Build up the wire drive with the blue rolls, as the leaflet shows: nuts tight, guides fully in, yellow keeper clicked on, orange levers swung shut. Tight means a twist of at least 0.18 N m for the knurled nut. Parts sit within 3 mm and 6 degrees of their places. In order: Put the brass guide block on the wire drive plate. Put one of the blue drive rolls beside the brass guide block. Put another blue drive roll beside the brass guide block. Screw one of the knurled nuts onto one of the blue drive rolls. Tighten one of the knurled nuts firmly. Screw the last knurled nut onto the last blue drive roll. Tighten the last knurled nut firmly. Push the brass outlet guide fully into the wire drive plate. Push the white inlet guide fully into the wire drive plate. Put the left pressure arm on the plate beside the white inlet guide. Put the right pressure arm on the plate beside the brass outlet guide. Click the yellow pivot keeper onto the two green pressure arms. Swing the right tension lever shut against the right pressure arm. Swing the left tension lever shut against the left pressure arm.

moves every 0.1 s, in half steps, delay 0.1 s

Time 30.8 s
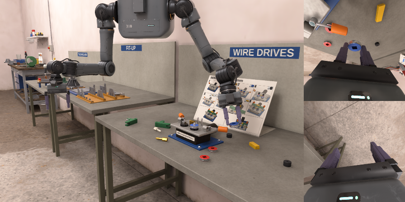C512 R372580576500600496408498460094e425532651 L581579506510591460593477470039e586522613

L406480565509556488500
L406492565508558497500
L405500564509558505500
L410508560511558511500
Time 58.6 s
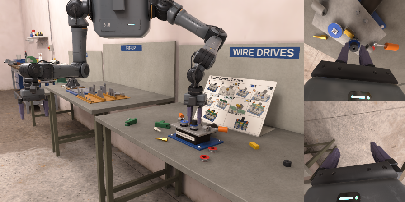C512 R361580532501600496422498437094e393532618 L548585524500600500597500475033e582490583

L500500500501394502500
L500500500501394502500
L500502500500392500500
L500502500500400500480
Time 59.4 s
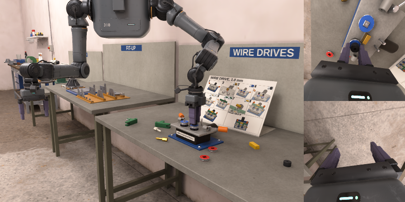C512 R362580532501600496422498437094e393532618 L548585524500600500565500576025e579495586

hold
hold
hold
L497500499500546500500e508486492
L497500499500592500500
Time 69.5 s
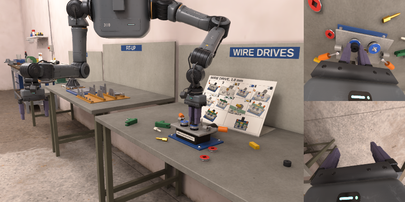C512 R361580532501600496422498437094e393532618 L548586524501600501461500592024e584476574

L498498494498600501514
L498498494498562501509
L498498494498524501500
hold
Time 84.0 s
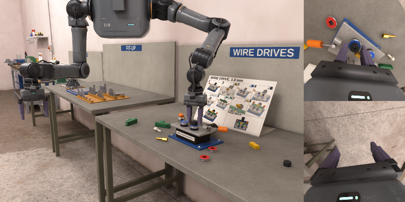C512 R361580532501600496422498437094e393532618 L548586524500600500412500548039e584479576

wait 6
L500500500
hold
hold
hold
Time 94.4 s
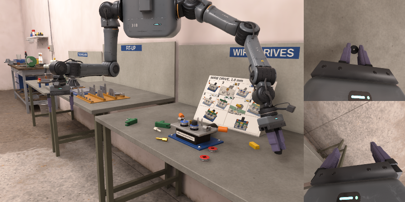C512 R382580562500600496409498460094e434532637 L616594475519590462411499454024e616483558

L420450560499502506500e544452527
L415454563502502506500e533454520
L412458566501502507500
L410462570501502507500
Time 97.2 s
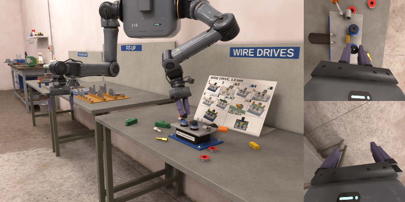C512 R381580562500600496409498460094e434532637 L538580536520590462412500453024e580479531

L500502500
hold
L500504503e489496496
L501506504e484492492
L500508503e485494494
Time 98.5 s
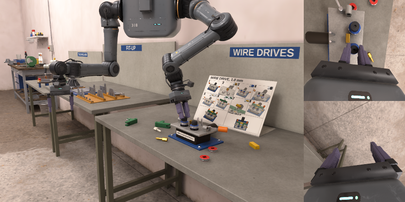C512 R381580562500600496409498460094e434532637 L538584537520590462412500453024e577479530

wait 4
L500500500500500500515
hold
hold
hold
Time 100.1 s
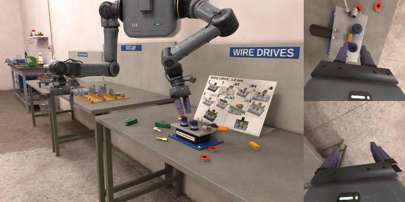C512 R381580562500600496409498460094e434532637 L538578537521593471427495432039e579474528

L502498503505448516503
L500498503506448518495
L500498503508448517500
L501498502508448517500
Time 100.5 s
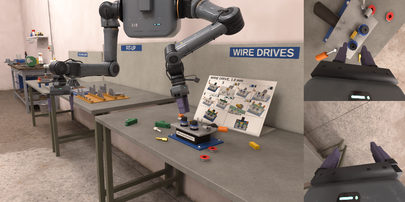C512 R381580562500600496409498460094e434532637 L538577538518597484461492408037e586473531

L498496501506448518500
L498496501505448516500
L497498502505448516500e534490514
L497498502506450518500
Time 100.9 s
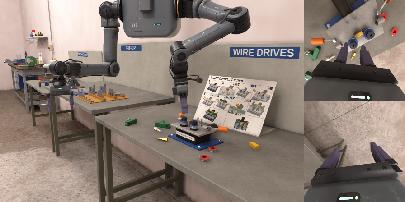C512 R381580562500600496409498460094e434532637 L538577538510599494501494400037e595472534

L497498500508452517500e541502527
L500502500505460514500
L500506500502472509500
L497508500502484506500
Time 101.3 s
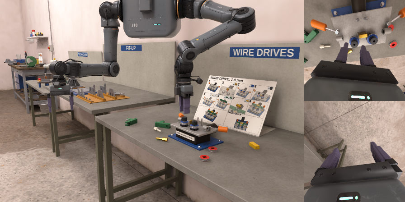C512 R382580562500600496409498460094e434532637 L538577538501600499532499405037e602472539

L497510500
L500508500
L501506502500500500500
hold
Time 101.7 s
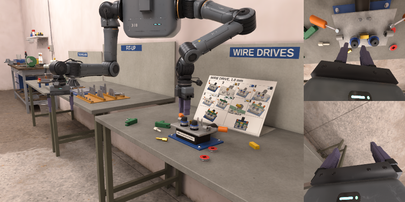C512 R381580562500600496409498460094e434532637 L538579538500600500534500406037e602473539

hold
L499500498
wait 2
L500504500
L500510500
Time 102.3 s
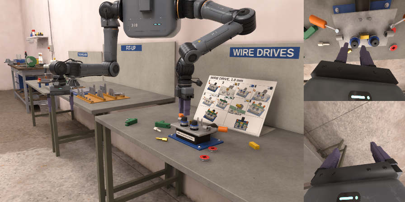C512 R381580562500600496409498460094e434532637 L538579538500600500534500406037e602473539

L502518499
L500520497
L500518500
L500512500
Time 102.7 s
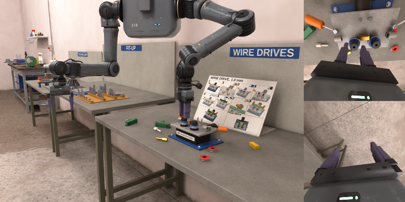C512 R381580562500600496409498460094e434532637 L538583538500600500534500406037e601475539

L500506500
hold
hold
L500500500500500500463
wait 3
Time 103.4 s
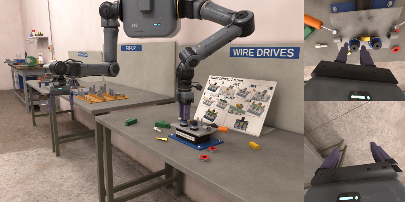C512 R381580562500600496409498460094e434532637 L538584538500600500534500406037e601475540

hold
hold
hold
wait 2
L502502499500508500500
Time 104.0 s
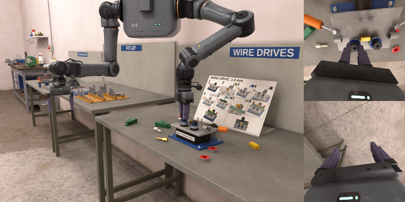C512 R381580562500600496409498460094e434532637 L537584538500600500534500406025e601475540

L502502499500548500500
L502502499500592500500
L502502499500610500500e490484487
L502502499500614500500
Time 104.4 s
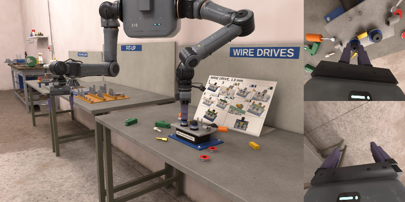C512 R381580562500600496409498460094e434532637 L537584538500600501478500403025e600473538

L500502497497616500500
L500502497497614500500e489484486
L500502497500614500500
L499502496500616500500
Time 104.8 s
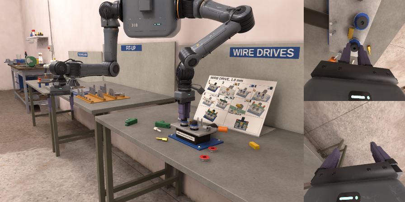C512 R382580562500600496409498460094e434532637 L538584539500600501411500454025e598470535

L499502496498616501500e487482487
L499502496498616501500
L499502496498614501500e492492493
L498502494498614501500
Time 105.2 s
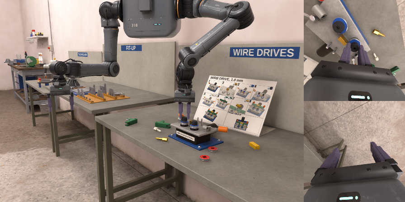C512 R382580562500600496409498460094e434532637 L538584539500600501408500539025e595467533

L496502495498616501500e497502500
L496500495498616501500e502504503
L496500495498614501500e501502502
L496500495498616501500e501502502
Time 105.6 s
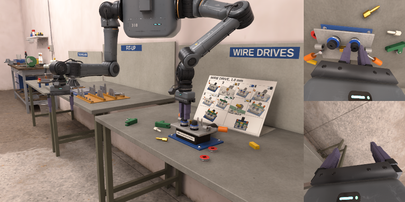C512 R382580562500600496409498460094e434532637 L538584538501600500470500596025e595467533

L495500496500616503500
L496500498501614502500e500500500
L496500498500614500500
L496500498500608500514
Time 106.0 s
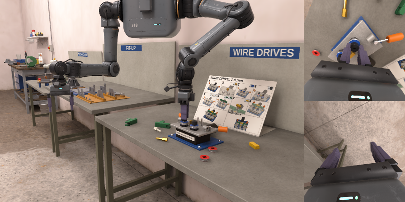C512 R382580562500600496409498460094e434532637 L538584538500600500554500584025e595466533

L497500500500568500508
L497500500500526500500
hold
hold
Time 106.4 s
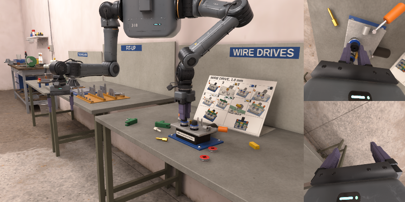C512 R381580562500600496409498460094e434532637 L538584538500600500578500563038e593465532

hold
hold
hold
hold
L500500500500452500500
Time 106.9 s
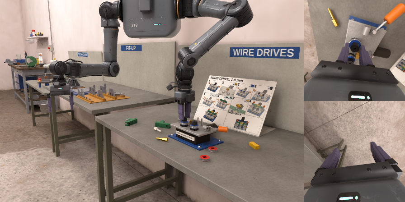C512 R381580562500600496409498460094e434532637 L538584538500600500578500563033e593465532

L500500500500404500500
L501500502500388500500
L498500501498386501500
L500502500500388500500e511514511
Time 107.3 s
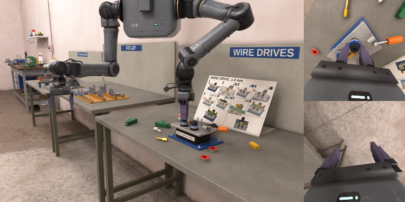C512 R381580562500600496409498460094e434532637 L538584538500600500509500600033e597469535

L500502500500388500500
L499500498500386500500
L500500500500386500500
L501500502500386500500e510512510
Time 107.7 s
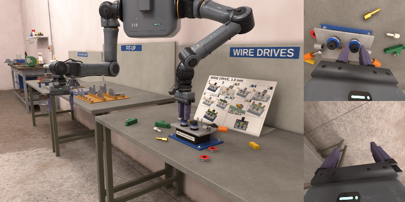C512 R381580562500600496409498460094e434532637 L538584538500600500430500571033e599473538

L500500500498386501500
L499500498500388500500
L500500500500388500500
L500500500500386500500e505510509
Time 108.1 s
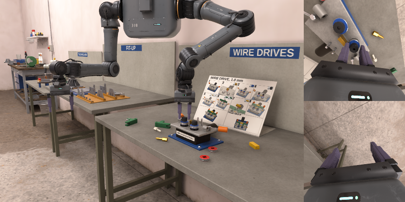C512 R381580562500600496409498460094e434532637 L537584538500600500400500492033e601476540

L501500502500386500500
L500500500500388500500
L500500500500388500500
L500500500500386500500
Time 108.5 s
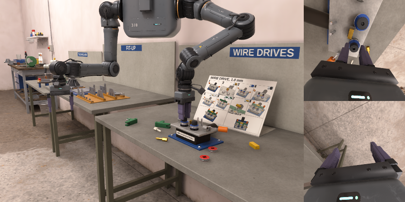C512 R381580562500600496409498460094e434532637 L538584538500600500441500419033e603479543

L500500500500386500500e502510506
L500500500500386500500
L499500498500388500500
L500502500500388500500
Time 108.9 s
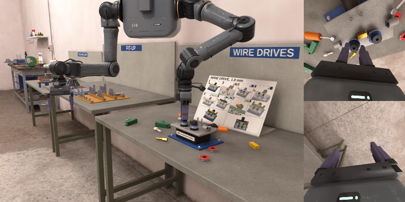C512 R381580562500600496409498460094e434532637 L538584538500600500524500403033e604482545

L500500500500386500500e502510509
L500500500500386500500
L500500500500388500500
L500500503501388502500
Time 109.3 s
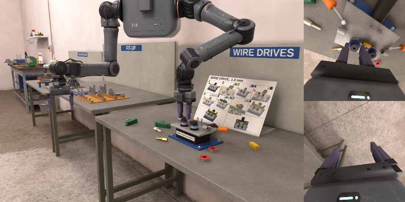C512 R381580562500600496409498460094e434532637 L538584538501600500590499456033e604484547

L500500500500394500481e502508506
L499500498500432500500
L499500498500474500500
L501500502
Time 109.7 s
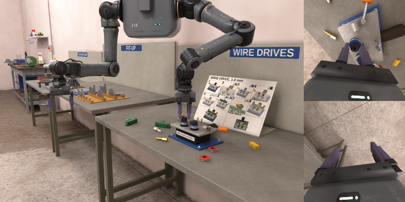C512 R381580562500600496409498460094e434532637 L538584538500600500600500507033e605486548

hold
hold
hold
hold
hold
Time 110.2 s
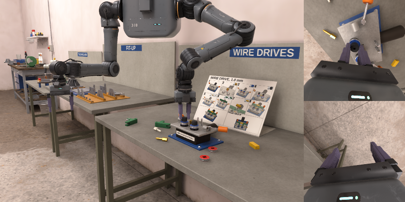C512 R382580562500600496409498460094e434532637 L538584538500600500600500507025e605486548

hold
L497500500500548500500
L497500500500596500500
L498500501500612500500
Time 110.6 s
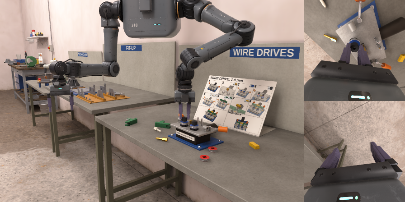C512 R382580562500600496409498460094e434532637 L538584538501600500596499471025e604485547

L500500500500614500500e497484487
L500500500500614500500
L500500500500612500500
L500500500500612500500
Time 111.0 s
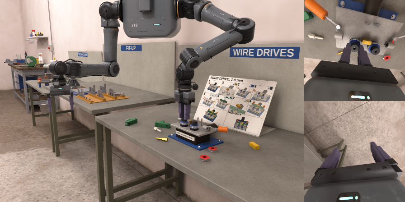C512 R381580562500600496409498460094e434532637 L538584538500600500540500408025e604482545

L500500500500614500500e496484488
L500500497500614500500
L500500497500614500500
L500500497500612500500
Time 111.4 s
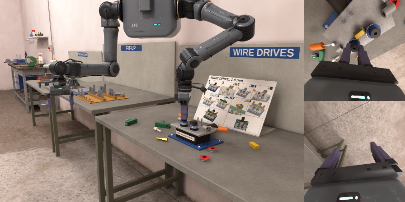C512 R381580562500600496409498460094e434532637 L538584538500600500455500411025e603479543

L500500497500612500500e492484486
L500500497500614500500
L499500496499614498500
L499500496499614498500
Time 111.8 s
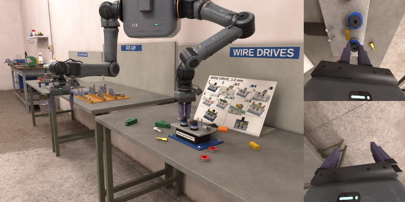C512 R382580562500600496409498460094e434532637 L538584538500600500403500477025e601476540

L499500496500612500500
L499500496500612500500e490484487
L498500497498614501500
L498500497498614501500
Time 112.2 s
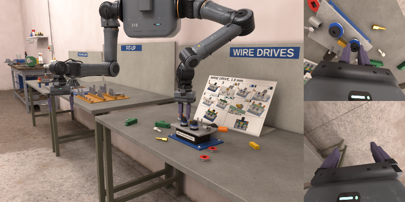C512 R382580562500600496409498460094e434532637 L538584538500600501419500559025e600473538

L498500497498612501500e489482486
L498500497498612501500
L498500497500614500500
L496500498500614500500
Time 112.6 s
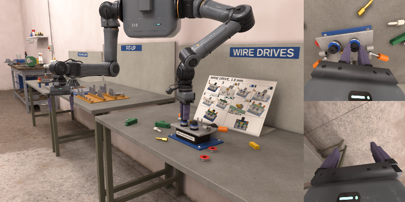C512 R382580562500600496409498460094e434532637 L538585538500600500493500600025e597470535

L496500498500614500500
L496500498500612500500
L496500498501606502514e483480485
L497500500501568502508
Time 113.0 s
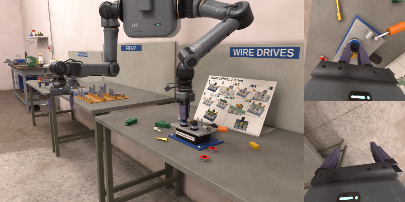C512 R382580562500600496409498460094e434532637 L538585538500600500570500571025e594466532

L497500500500526500500
hold
hold
hold
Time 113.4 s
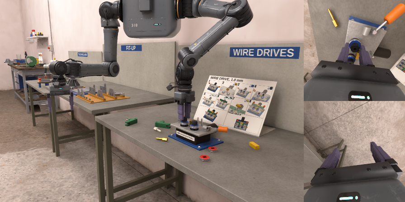C512 R381580562500600496409498460094e434532637 L538585538500600500578500563033e593465532

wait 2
L500500500500452500500
L500500500500402500500
L501500502500388500500
L500500500500388500500
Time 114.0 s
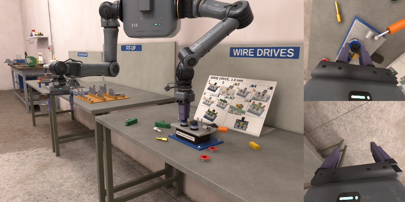C512 R381580562500600496409498460094e434532637 L538585538500600500540500591033e596468534

L500500500500386500500e511514511
L500500500500386500500
L500500500500388500500
L500500500500388500500
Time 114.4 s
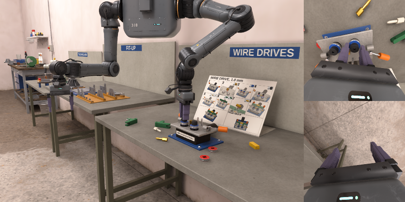C512 R381580562500600496409498460094e434532637 L538584538500600501456499590033e599472537

L500500500500386500500e507512509
L500502500500386500500
L499500498499386498500
L500500500499388498500
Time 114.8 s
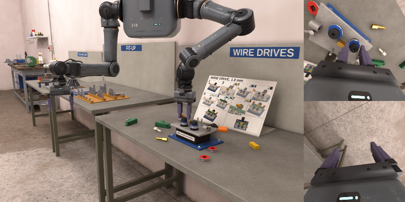C512 R381580562500600496409498460094e434532637 L538585538500600500403500524033e601475539

L500500500500388500500
L501500502500386500500e506510508
L500500500500386500500
L500500500500386500500
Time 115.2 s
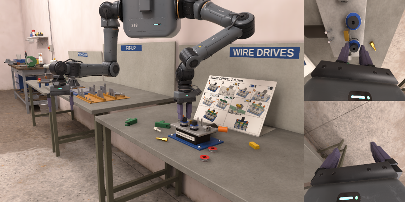C512 R382580562500600496409498460094e434532637 L538584538500600500419500442033e602478542

L500500500500388500500
L500500500500388500500e503508508
L500500500500388500500
L499500498500386500500
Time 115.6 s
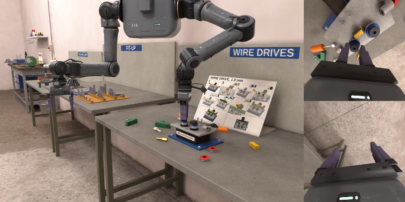C512 R381580562500600496409498460094e434532637 L538584538500600500492500400033e603481544

L500502500500386500500
L500500500500386500500
L500500500500388500500e503508508
L500500500500388500500
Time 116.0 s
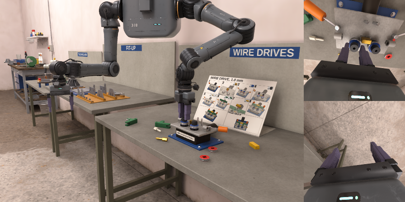C512 R381580562500600496409498460094e434532637 L538584538500600500571500430033e604484546

L498500501500386500500
L500500503500394500481
L500500500500434500500
L502500499500476500500
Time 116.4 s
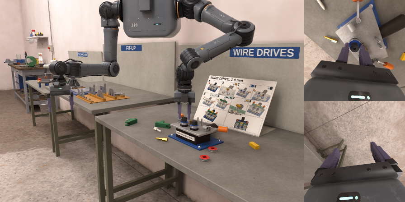C512 R381580562500600496409498460094e434532637 L538585538500600500600500502033e605486548

hold
hold
L498500501
hold
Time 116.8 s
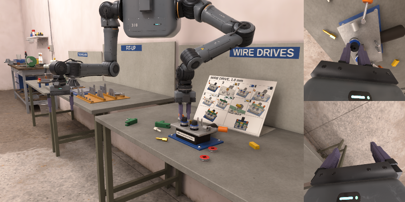C512 R382580562500600496409498460094e434532637 L538584538501600500600499506025e605486549

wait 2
L498500501500548500500e498490491
L498500501500596500500
L498500501500612500500
L498500501500612500500
